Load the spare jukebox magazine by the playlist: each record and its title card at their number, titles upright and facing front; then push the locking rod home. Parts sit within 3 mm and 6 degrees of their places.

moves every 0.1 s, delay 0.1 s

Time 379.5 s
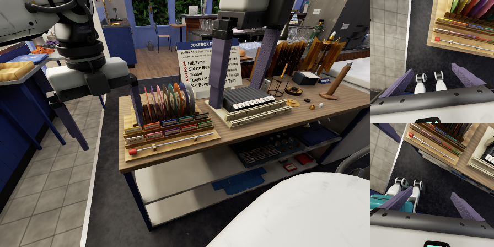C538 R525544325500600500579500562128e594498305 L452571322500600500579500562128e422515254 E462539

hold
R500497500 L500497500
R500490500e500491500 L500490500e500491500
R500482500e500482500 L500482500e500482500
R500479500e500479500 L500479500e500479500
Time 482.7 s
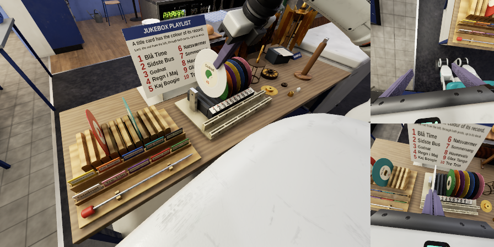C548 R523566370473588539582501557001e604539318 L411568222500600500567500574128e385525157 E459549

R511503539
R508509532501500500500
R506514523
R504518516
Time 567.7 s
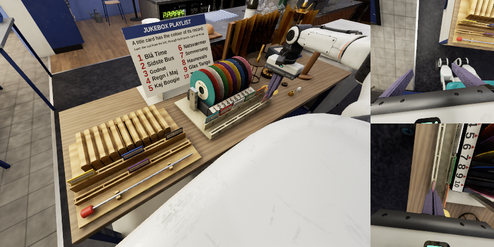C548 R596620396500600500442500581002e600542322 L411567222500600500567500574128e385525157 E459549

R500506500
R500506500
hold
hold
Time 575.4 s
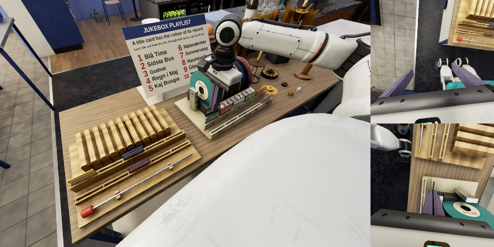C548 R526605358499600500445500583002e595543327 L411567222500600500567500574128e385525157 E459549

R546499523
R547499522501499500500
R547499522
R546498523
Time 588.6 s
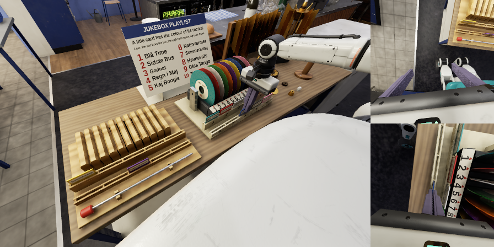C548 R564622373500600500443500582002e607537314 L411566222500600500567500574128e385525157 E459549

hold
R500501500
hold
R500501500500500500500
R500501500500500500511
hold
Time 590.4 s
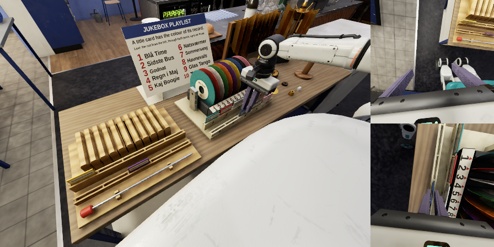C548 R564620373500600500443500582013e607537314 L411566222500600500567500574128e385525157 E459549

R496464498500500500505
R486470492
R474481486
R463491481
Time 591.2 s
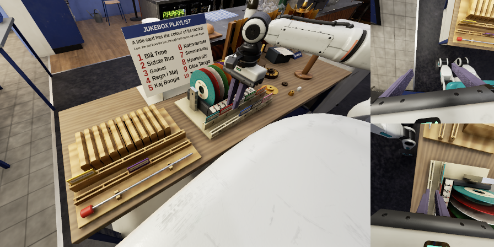C548 R540605360500600500443500582018e604539318 L411566222500600500567500574128e385525157 E459549

R453499476e476505523 Le501498499
R453499475
R453498475500501501500
R453500475
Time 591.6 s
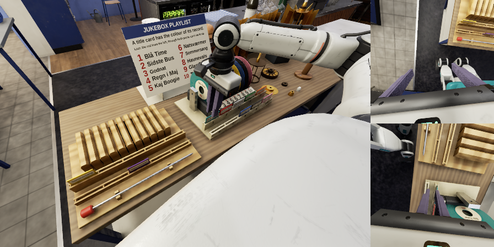C548 R521604351501600500443500582018e593542328 L411567222500600500567500574128e385525157 E459549

R453499476
R453499475
R453499475
R453499475499501500500
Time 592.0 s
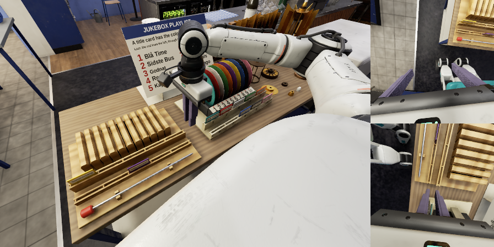C548 R498604338500600500444500583018e575546338 L411567222500600500567500574128e385525157 E459549

R453499475
R453499476
R453498476
R454498476500501501500e450498500
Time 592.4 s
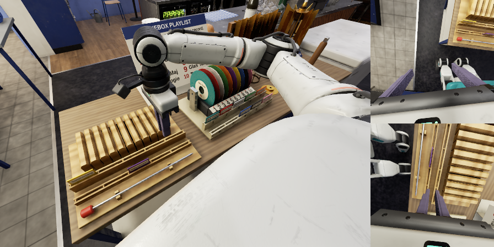C548 R477603327501600499445501583018e551548343 L411567222500600500567500574128e385525157 E459549

R454499475
R453499475
R453499476
R453499476
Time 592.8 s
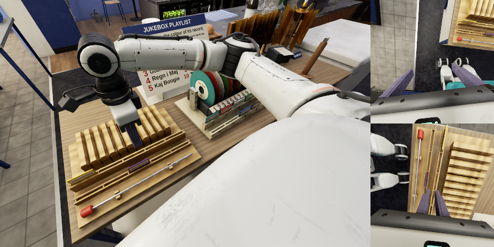C548 R456603315501600500446501584018e528548342 L411567222500600500567500574128e385525157 E459549

R453499475500501501500
R453498475
R454498476
R455500477e461494473
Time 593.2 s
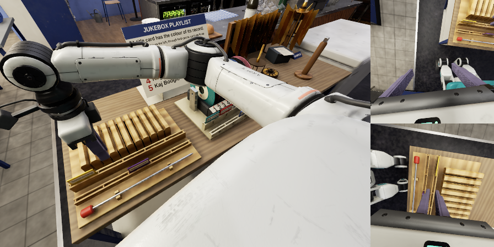C548 R435602304501600499447501585018e506547333 L411567222500600500567500574128e385525157 E459549

R458503479e465494472
R470509485
R482515491
R491518497500501501500
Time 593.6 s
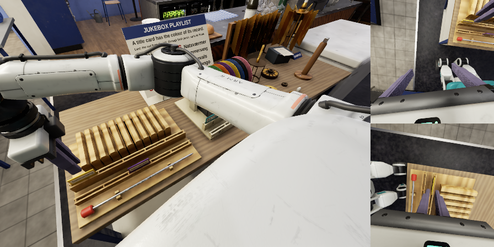C548 R420605296501600500447501584018e491546321 L411567222500600500567500574128e385525157 E459549

R496517499
R499510500
hold
hold
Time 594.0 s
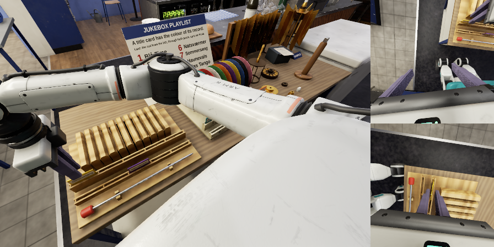C548 R418611295501600499447501585018e489549318 L411567222500600500567500574128e385525157 E459549

hold
hold
R500508500
R500517501
R501519501501500501500
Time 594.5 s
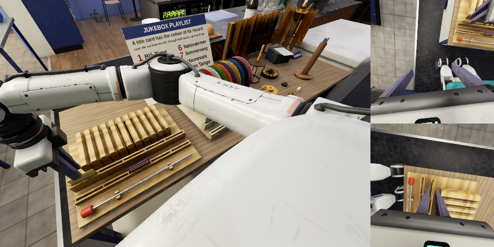C548 R418611295500600499447501585018e489550319 L411567222500600500567500574128e385525157 E459549

R500516500
R500510500
R500503500
hold
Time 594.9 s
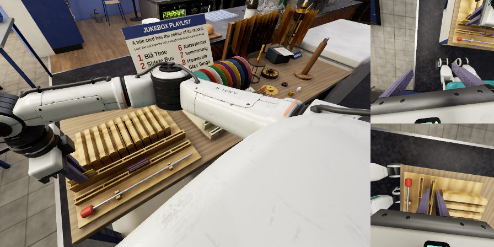C548 R418619295500600500447500585018e490553319 L411567222500600500567500574128e385525157 E459549

R500500500500500500482
hold
hold
hold
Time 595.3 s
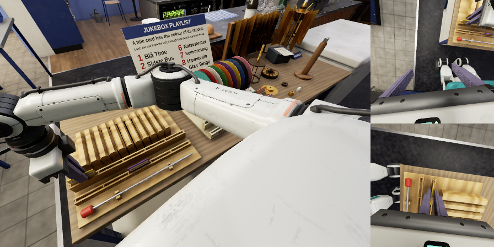C548 R418619295500600500447500585003e490553319 L411567222500600500567500574128e385525157 E459549

R500499500
R500490500
R500481500
R503474502
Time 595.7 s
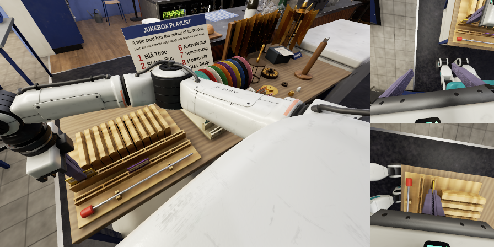C548 R418616295499600500447499585002e490553319 L411567222500600500567500574128e385525157 E459549

R509472504e507485509
R523479511e518488519
R536490518499499499500
R544497523499499499500
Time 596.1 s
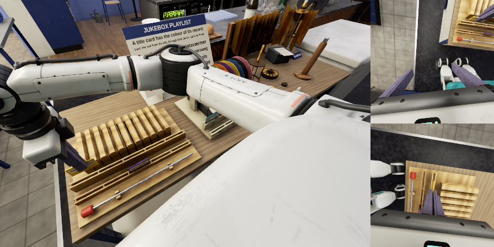C548 R426606299499600501447499585002e494547324 L411567222500600500567500574128e385525157 E459549

R548499524
R548499524500499499500
R548500524
R548500524
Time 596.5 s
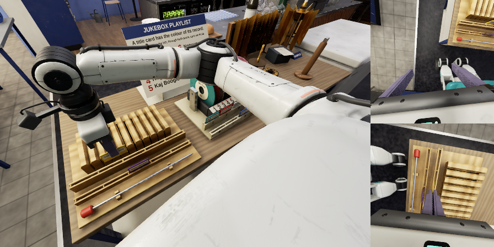C548 R446605310499600501446499584002e513549336 L411567222500600500567500574128e385525157 E459549

R548500524e549498514
R548500524499499499500
R548499524
R548499524
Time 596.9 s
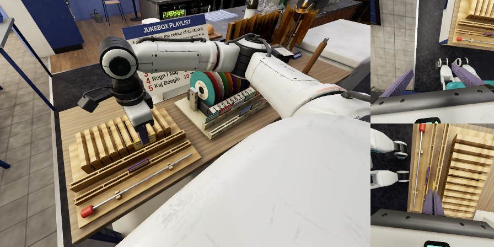C548 R465605319499600500445499584002e536549343 L411567222500600500567500574128e385525157 E459549

R548499524500499499500
R547499524
R547499524
R547499524
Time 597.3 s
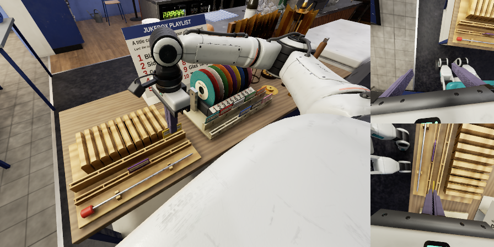C548 R486604330499600500444500583002e560548342 L411567222500600500567500574128e385525157 E459549

R547499523500499499500
R547499524
R547500524
R547499524
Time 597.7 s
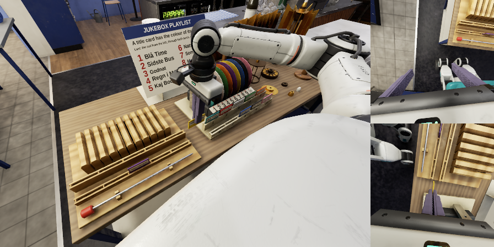C548 R507604341499600500444500583002e582545335 L411567222500600500567500574128e385525157 E459549

R547498524
R548499524500499499500
R547499524
R545500523
